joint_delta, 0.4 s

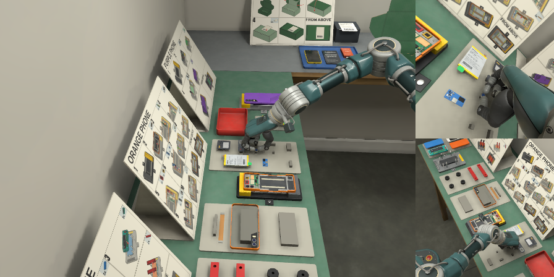R joints 111 58 -122 106 68 -45 44, 586 -220 10, 2 -6 -100, 97 25 0, 1, tips 18 35 106, 19 56 108, 6 44 70, -9 40 62, -21 40 56. Torso joints 559. Base. Camera 379 825 833, 27 -76 -59, -94 -33 -2

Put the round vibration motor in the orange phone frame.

R546505502604471437589499t501508497i500492496m500500496r500500496l500500498 B500500500
